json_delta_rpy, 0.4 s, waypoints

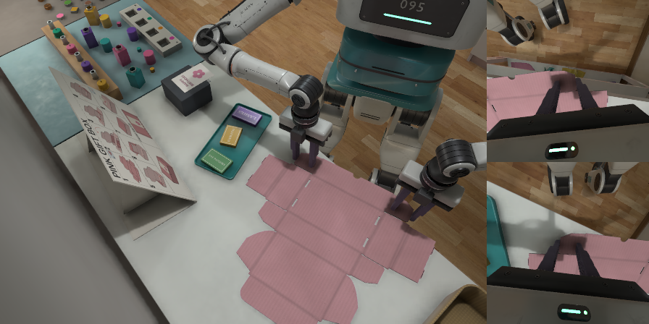R 335 -141 16, 2 8 -100, 21 97 8, 41. L 396 147 16, -2 -8 -100, 21 98 -8, 41. Base. Camera 932 -30 910, -49 -25 -84, -39 92 -5

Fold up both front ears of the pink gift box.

{"right": {"position": {"x": 2.1, "y": 9.4, "z": 23.9}, "rotation": {"roll": 3.8, "pitch": -0.8, "yaw": 0.3}, "grip": 0.31}, "left": {"position": {"x": -2.1, "y": -9.8, "z": 23.1}, "rotation": {"roll": -3.6, "pitch": 0.8, "yaw": 0.2}, "grip": 0.31}, "base": {"forward": -0.1, "left": 0.0, "turn_left": 0.0}}
